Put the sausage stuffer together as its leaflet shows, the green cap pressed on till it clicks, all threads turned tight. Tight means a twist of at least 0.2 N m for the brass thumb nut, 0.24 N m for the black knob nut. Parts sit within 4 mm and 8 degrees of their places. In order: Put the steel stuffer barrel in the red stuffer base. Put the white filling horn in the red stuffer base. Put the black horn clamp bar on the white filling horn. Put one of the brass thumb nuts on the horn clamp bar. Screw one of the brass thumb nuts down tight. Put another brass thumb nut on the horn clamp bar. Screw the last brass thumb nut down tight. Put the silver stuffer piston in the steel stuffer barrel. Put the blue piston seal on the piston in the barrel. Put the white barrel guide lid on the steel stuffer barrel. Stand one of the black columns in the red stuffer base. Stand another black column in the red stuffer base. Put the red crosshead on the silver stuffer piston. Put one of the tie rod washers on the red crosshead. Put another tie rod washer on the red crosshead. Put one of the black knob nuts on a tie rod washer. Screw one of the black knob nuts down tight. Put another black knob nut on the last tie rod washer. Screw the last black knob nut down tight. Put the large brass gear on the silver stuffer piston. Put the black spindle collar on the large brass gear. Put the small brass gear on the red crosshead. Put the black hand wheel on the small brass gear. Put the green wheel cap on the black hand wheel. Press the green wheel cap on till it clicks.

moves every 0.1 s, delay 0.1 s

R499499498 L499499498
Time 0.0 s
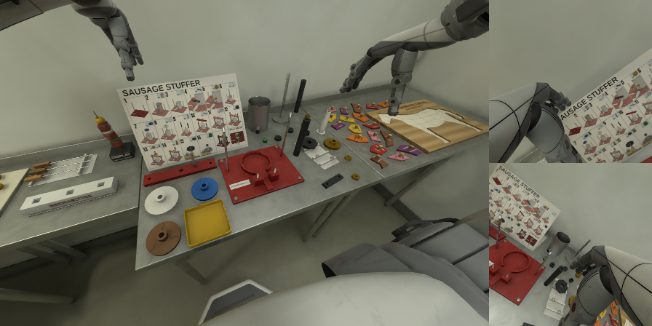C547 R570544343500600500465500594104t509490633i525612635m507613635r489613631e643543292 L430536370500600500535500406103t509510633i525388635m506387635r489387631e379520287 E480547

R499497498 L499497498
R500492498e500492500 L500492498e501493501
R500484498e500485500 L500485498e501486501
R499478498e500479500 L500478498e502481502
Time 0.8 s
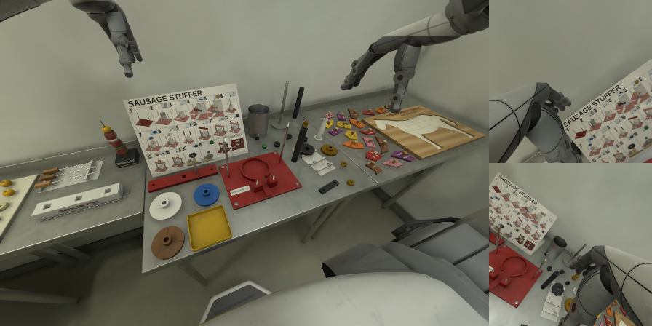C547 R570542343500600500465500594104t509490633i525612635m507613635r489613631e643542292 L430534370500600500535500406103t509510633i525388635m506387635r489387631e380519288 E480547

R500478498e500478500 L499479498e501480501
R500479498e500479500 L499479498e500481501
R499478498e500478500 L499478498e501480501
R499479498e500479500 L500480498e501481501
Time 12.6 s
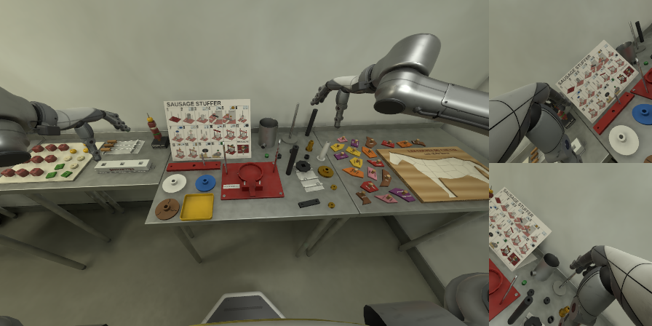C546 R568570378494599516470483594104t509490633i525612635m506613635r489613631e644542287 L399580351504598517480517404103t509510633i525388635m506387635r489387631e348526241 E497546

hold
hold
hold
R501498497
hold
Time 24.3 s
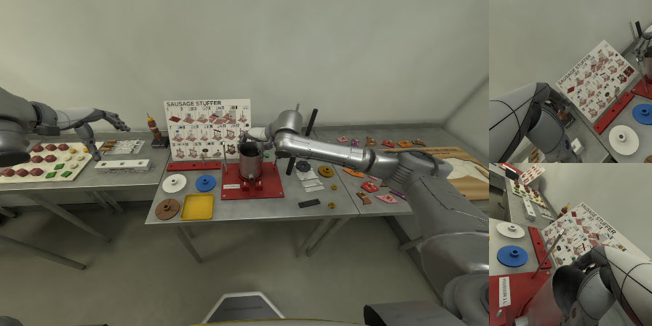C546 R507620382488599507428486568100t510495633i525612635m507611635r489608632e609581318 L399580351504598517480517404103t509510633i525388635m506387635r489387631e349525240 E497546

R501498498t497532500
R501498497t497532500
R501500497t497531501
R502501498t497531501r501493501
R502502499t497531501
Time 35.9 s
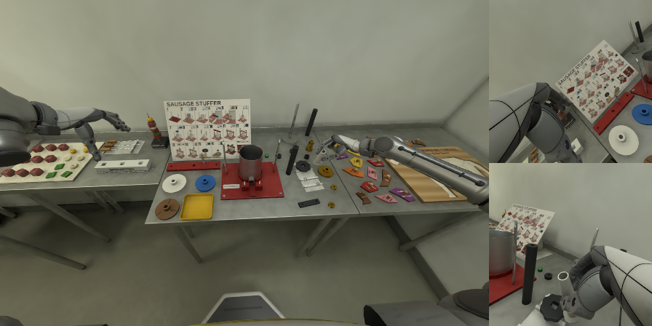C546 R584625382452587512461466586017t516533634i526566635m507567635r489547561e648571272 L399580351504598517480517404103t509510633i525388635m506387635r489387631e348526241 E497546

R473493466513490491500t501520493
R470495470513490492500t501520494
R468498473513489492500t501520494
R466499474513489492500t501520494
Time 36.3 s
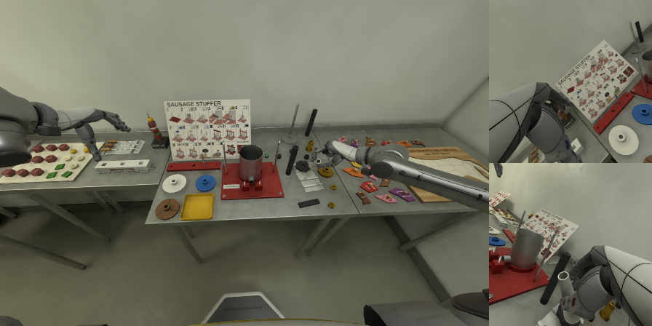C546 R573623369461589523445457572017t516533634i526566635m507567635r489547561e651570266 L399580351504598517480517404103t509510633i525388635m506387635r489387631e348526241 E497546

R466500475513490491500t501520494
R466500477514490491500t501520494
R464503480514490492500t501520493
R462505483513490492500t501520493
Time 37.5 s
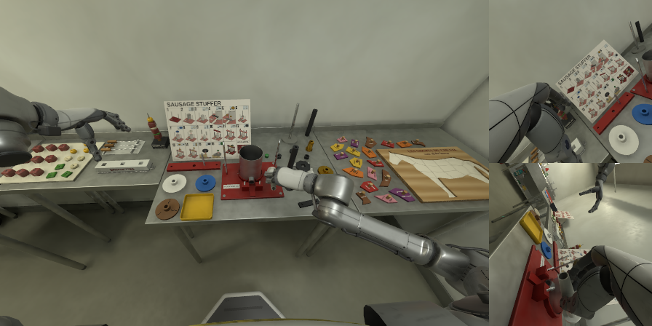C546 R525630350478576561408463512017t516533634i526566635m507567635r489547561e629613269 L399580351504598517480517404103t509510633i525388635m506387635r489387631e348526241 E497546

R464510489512491492500t501520493
R470511490510492494500t500520494
R483515493506495496500t500520494
R495516497t500520494
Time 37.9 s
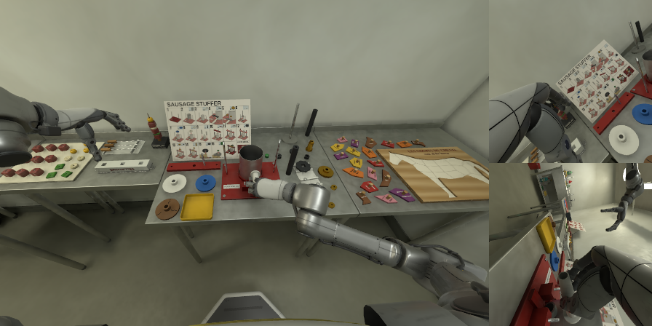C546 R511635347478567571404474495017t516533634i526566635m507567635r489547561e621620271 L399580351504598517480517404103t509510633i525388635m506387635r489387631e349526241 E497546

R500510498t500520494
Rt500520493
R501500499t500520493
Rt500520493
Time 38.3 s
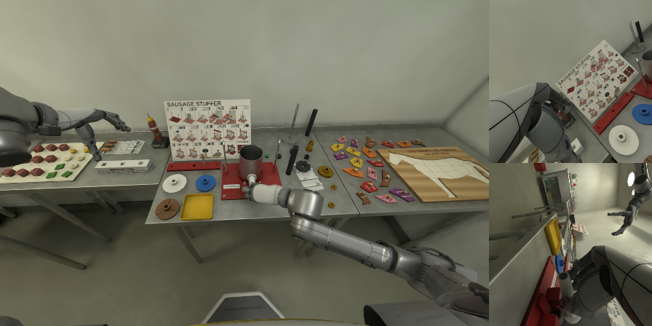C546 R510639346478567571404474494017t516533634i526566635m507567635r489547561e620621270 L399580351504598517480517404103t509510633i525388635m506387635r489387631e348526241 E497546

Rt500520494
Rt500520494
R502499499t500520494
Rt500520494
R502499499t500520493
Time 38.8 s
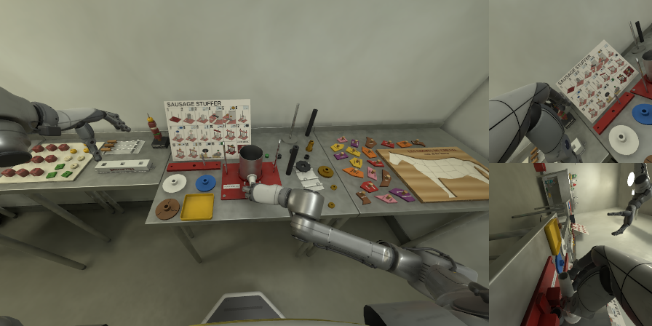C546 R510639347478567571404474494017t516533634i526566635m507567635r489547561e620621270 L399580351504598517480517404103t509510633i525388635m506387635r489387631e349526241 E497546

Rt500520493
Rt500520493
Rt500520494
R501501499501500500500t500520494
R501502498502501499500t500520494
R501503498502501499500t500520494
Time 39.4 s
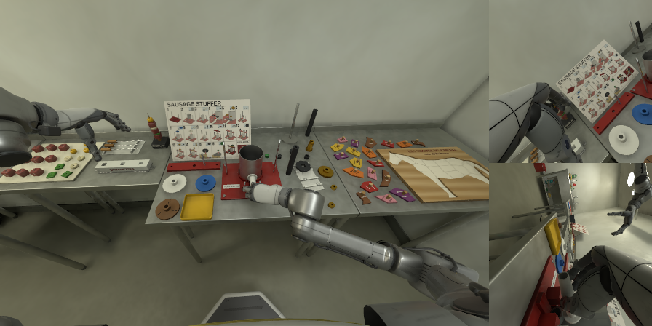C546 R510640347478567571403475494017t516533634i526566635m507567635r489547561e620622269 L399580351504598517480517404103t509510633i525388635m506387635r489387631e349526241 E497546

R501504498t500520493
R500504499501500500500t500520493
R500504499t500520493
R501504499t500520494
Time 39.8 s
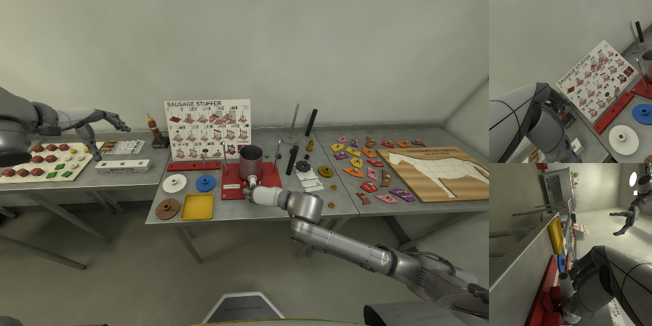C546 R510641346479565573403475494017t516533634i526566635m507567635r489547561e619623268 L399580351504598517480517404103t509510633i525388635m506387635r489387631e349526241 E497546

R501504499t500520494
R501504499t500520494
R501504499t500520494
R501505499t500520493
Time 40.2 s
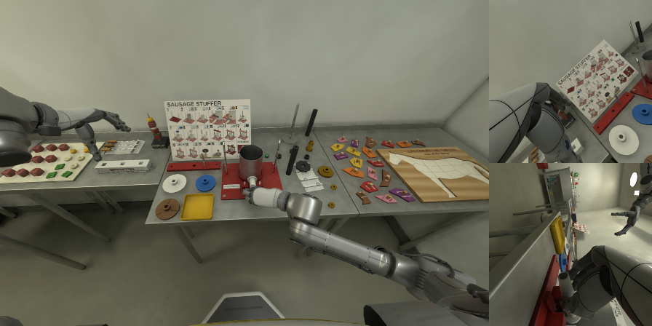C546 R510643346479565573403475494017t516533634i526566635m507567635r489547561e618624267 L399580351504598517480517404103t509510633i525388635m506387635r489387631e349526241 E497546

R501505499t500520493
R501504499t500520493
R501504499t500520494
R501503499t500520494
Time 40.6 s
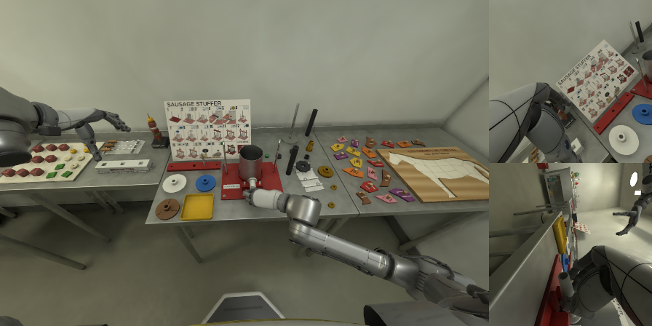C546 R510646346479565573403475494017t516533634i526566635m507567635r489547561e618624266 L399580351504598517480517404103t509510633i525388635m506387635r489387631e349526241 E497546

Rt500520494
Rt500520493
Rt500520493
Rt500520493
R500501499t500520494
R500505499t500520494
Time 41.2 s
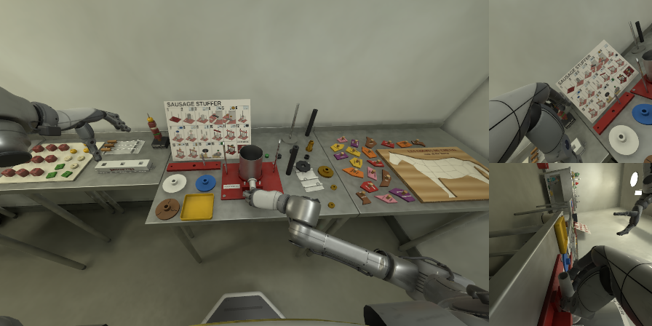C546 R510646346479565573403475494017t516533634i526566635m507567635r489547561e618625266 L399580351504598517480517404103t509510633i525388635m506387635r489387631e349526241 E497546

R500507499t500520494
R501506499t500520493
R501504499t499520493
Rt499520493
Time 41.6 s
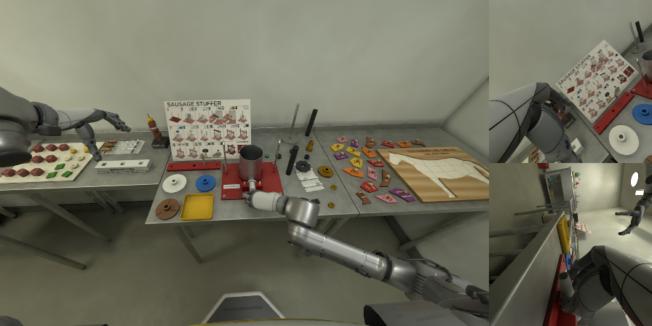C546 R510649346479565573403476494017t516533634i526566635m507567635r489547561e617625265 L399580351504598517480517404103t509510633i525388635m506387635r489387631e349526241 E497546

Rt499520494
Rt499520494
Rt499520494
Rt499510497i499496499m500495498
Rt500500499i500500501m500499500
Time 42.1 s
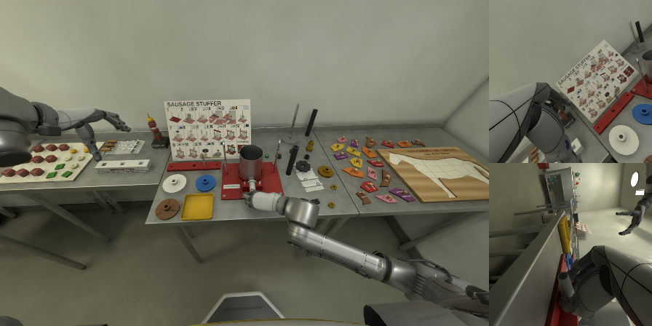C546 R510649346479565573403475494017t516533634i526566635m507567635r489547561e617626265 L399580351504598517480517404103t509510633i525388635m506387635r489387631e349526241 E497546

Rt500499500i500501500m500501500
hold
Rt500501500i500501499m500501500
Rt500499500i500501500m500501500
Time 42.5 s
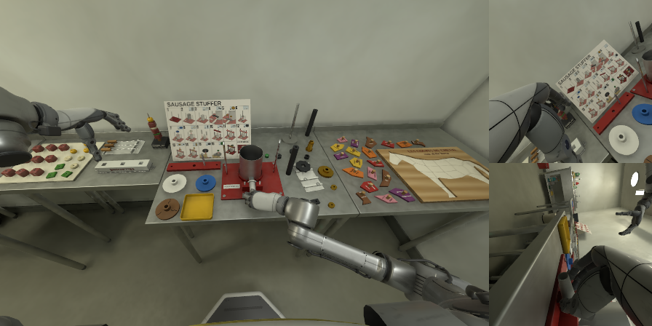C546 R510649346479565573403475494021t515531634i526567635m507569636r489547561e617626265 L399580351504598517480517404103t509510633i525388635m506387635r489387631e349526241 E497546

Rt499496500i500505500m500506500
Rt499492499i500508500m500509499r500498505
Rt499495500m500507500r500497507
Ri499505500m500503500r500497507
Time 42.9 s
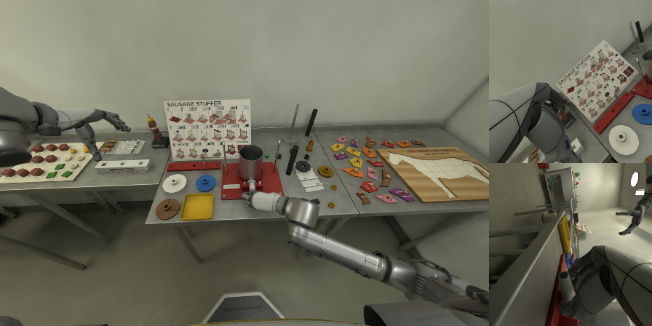C546 R510649346479565573403475494035t514525634i526575635m507577635r489545565e617626265 L399580351504598517480517404103t509510633i525388635m506387635r489387631e349526241 E497546

Rr500499505
Rr500500504
hold
hold
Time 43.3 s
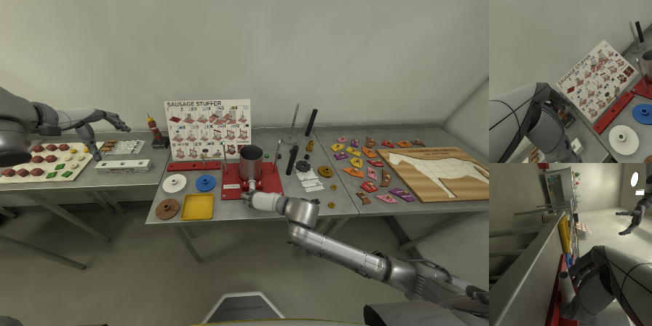C546 R510649346479565573403475494036t514524634i525577635m507577635r489544571e617626265 L399580351504598517480517404103t509510633i525388635m506387635r489387631e349526241 E497546

R501496499
R501492499
R501488499
R501485499
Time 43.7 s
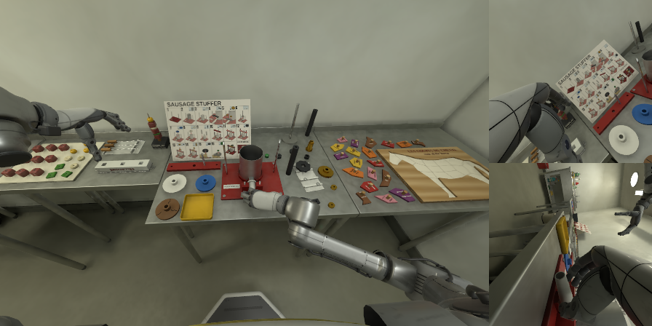C546 R510646346479565573403475495036t514524634i525577635m507577635r489544571e618625266 L399580351504598517480517404103t509510633i525388635m506387635r489387631e349526241 E497546

R501487499
hold
hold
hold
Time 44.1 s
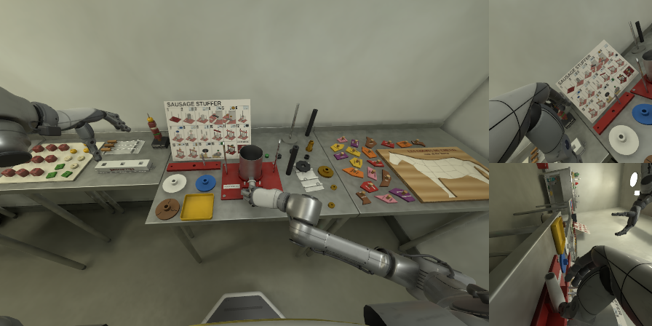C546 R510644346479565573403475494036t514524634i525577635m507577635r489544571e618624267 L399580351504598517480517404103t509510633i525388635m506387635r489387631e349526241 E497546

R500499499t500499500i500502501m500499500
Rt499492501i499510502m499489494
Rt497480501i496521502m499474475
Rt495472499i495529499m499474459
Rt496474498i494522498m503485460
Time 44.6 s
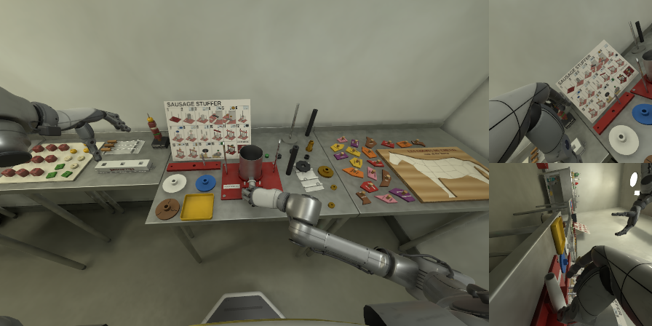C546 R510643346479565573403475494053t511506635i522599637m506551609r489544571e618624267 L399580351504598517480517404103t509510633i525388635m506387635r489387631e349526241 E497546

Ri495513497m501495475
hold
Ri498502499m500499494
Rm500500496
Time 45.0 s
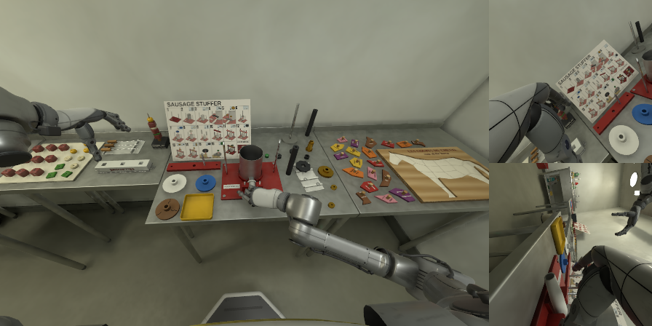C546 R510643346479565573403475494073t509490633i517611635m507547582r489544571e618624267 L399580351504598517480517404103t509510633i525388635m506387635r489387631e349526241 E497546

R504494499499500500500
R510485499498499499500
R523484498494498497500m500500499
R541493498490496495500
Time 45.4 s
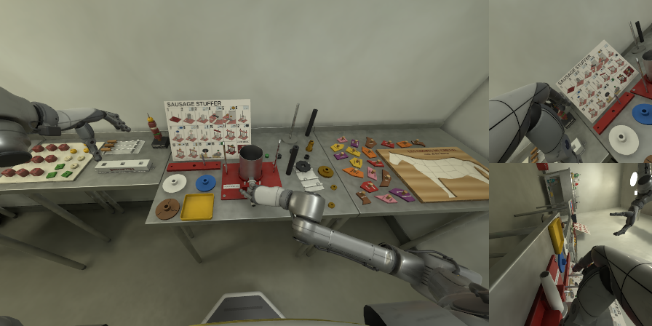C546 R517639346480570568403478494072t509490633i516610635m507547580r489544571e624617271 L399580351504598517480517404103t509510633i525388635m506387635r489387631e349526241 E497546

R553500498487494493500
R558502498485494493500e546415517
R558502498484494493500
R557502497484494492500
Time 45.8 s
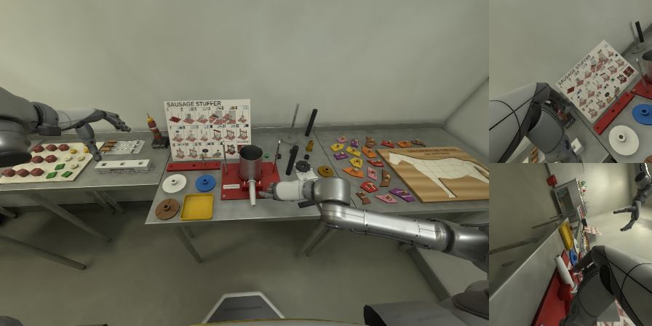C546 R537641344482583553402485489072t509490633i516610635m507547580r489544571e643583277 L399580351504598517480517404103t509510633i525388635m506387635r489387631e348526241 E497546

R556501498485495492500
R552501500486496493500e504422517
R549502500487497493500e501450508
R544505498488496494500e500479501
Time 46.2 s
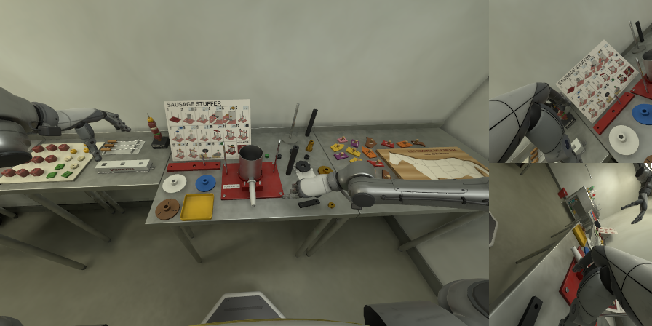C546 R562643343489594533401494485072t509490633i516610635m507547580r489544571e647552282 L399580351504598517480517404103t509510633i525388635m506387635r489387631e349526241 E497546

R538508497488496495500
R523512498
R509516499497499498500
R501512499
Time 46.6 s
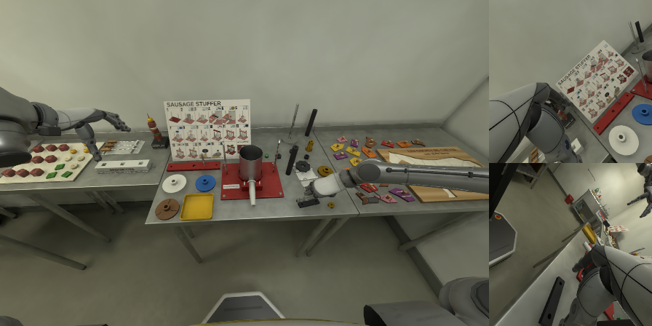C546 R570648342491596525402495482072t509490633i516610635m507547580r489544571e647552282 L399580351504598517480517404103t509510633i525388635m506387635r489387631e348526241 E497546

hold
hold
hold
R500506500
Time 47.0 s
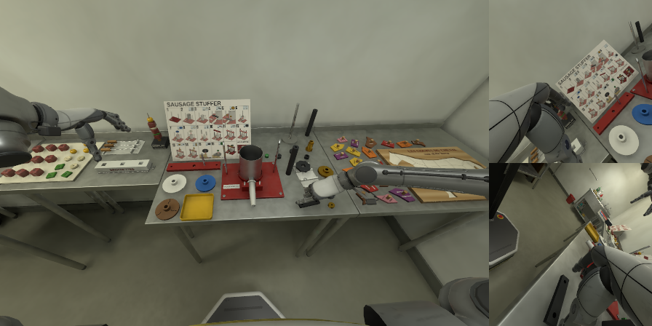C546 R570649342492596525402496482072t509490633i516610635m507547580r489544571e647553282 L399580351504598517480517404103t509510633i525388635m506387635r489387631e348526241 E497546

R500513501
R500515500
R500512500
R500506499
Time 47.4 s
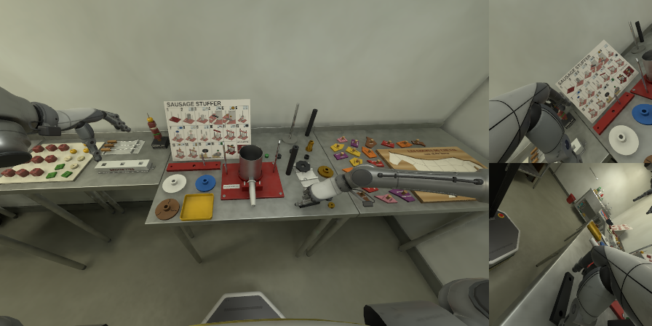C546 R570655342492597525402496482072t509490633i516610635m507547580r489544571e646557283 L399580351504598517480517404103t509510633i525388635m506387635r489387631e348526241 E497546

hold
hold
hold
R500500499
hold
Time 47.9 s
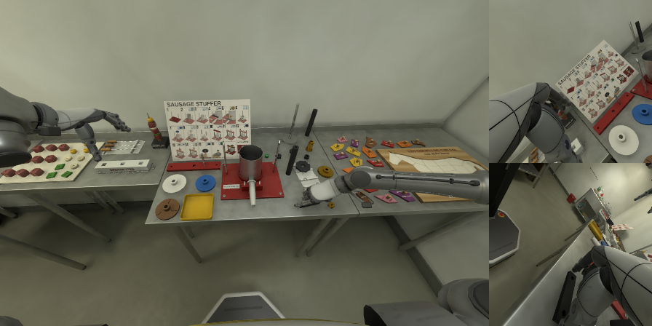C546 R570655343492597525402496482072t509490633i516610635m507547580r489544571e646557284 L399580351504598517480517404103t509510633i525388635m506387635r489387631e348526241 E497546

R499500499
hold
hold
hold
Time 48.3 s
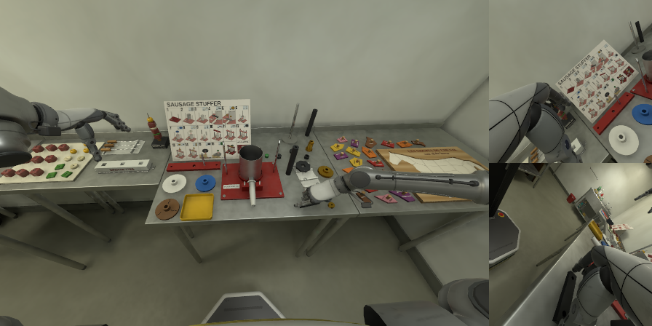C546 R570656342492597525402496482070t509491633i516609635m507547580r489544571e646558284 L399580351504598517480517404103t509510633i525388635m506387635r489387631e348526241 E497546

Rt501506501i500497501
Rt501509501i500494500
Rt502511500i500491500
Rt502511500i500491499
Rt500506501i500497501
Rt500512502i500489502m500500497r500500497
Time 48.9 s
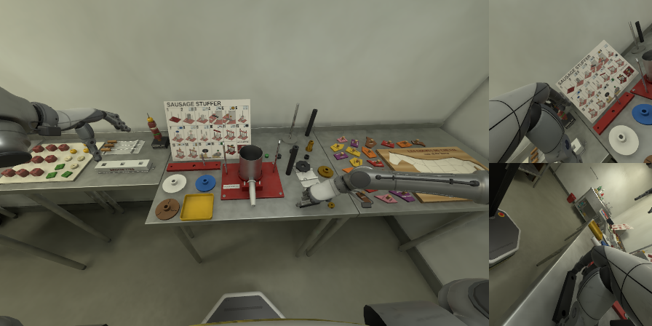C546 R570655343492597525402496482060t510498633i516603635m507547580r489544571e646557284 L399580351504598517480517404103t509510633i525388635m506387635r489387631e348526241 E497546

Rt500519502i501480503
R500501499t500521501i501480501m500500496r500500497
Rt500522501i501480501m500500497r500500497
Rt500522501m500500497r500500497
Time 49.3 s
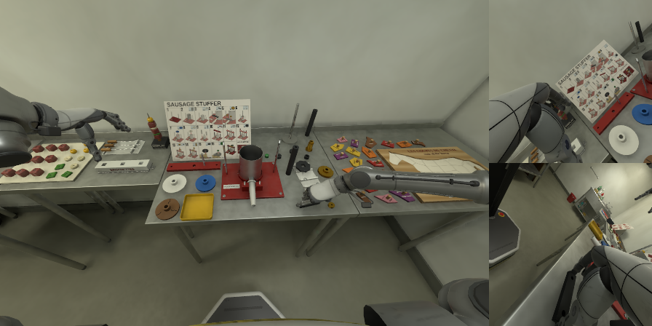C546 R570655343492597525402497482059t510498634i517601636m507547576r489544567e646557284 L399580351504598517480517404103t509510633i525388635m506387635r489387631e348526241 E497546

Rt500522501m500500497r500501497
Rt500522501m500500497r500501497
Rt500522501m500500497r500501497
R499494499t500522501m500500497r500501497
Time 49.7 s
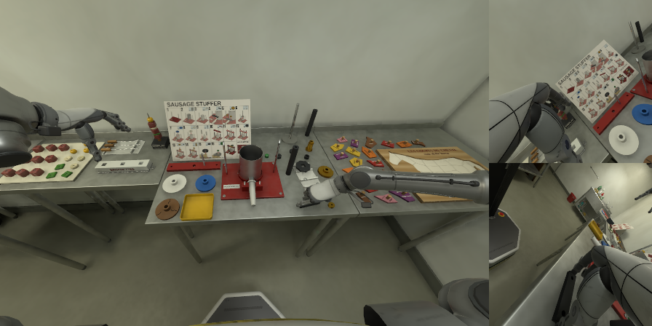C546 R570655343492597525402497482059t510498634i517601636m507547572r489545564e646557284 L399580351504598517480517404103t509510633i525388635m506387635r489387631e348526241 E497546

R497482500500500500500t500522501m500500497
R487473503500501500500t500522501m500501497r500501498
R472471507500503500500t500522501e494491513
R459471510500504500500t500522501m500502499r500501499e489495522
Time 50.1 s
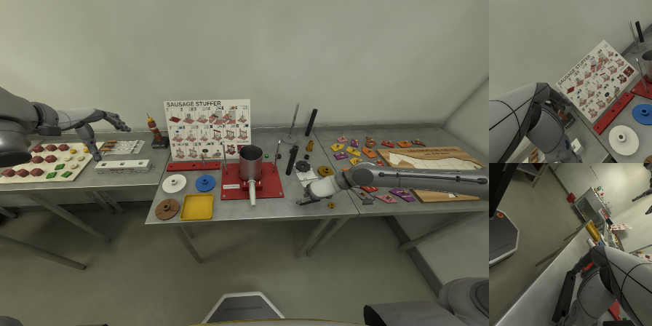C546 R566648344493597525401497484059t510499634i517601636m507548568r489546561e645553285 L399580351504598517480517404103t509510633i525388635m506387635r489387631e348526241 E497546

R454472512500504500500t500522501
R453476512500503501500t500522501
R452479513500504501500t500522501
R451485513500505501500t500522501
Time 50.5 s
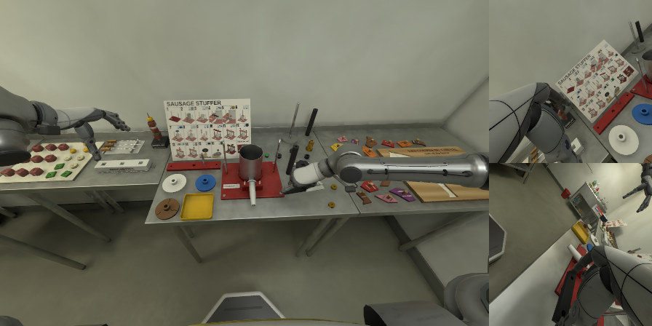C546 R544635350495597524401497490060t510499634i517601636m507549568r489547560e639555296 L399580351504598517480517404103t509510633i525388635m506387635r489387631e348526241 E497546

R450490513500505501500t500522501
R449493513500504500500t500522501
R449494514500504500500t500522501
R452495513501504501500t500522501
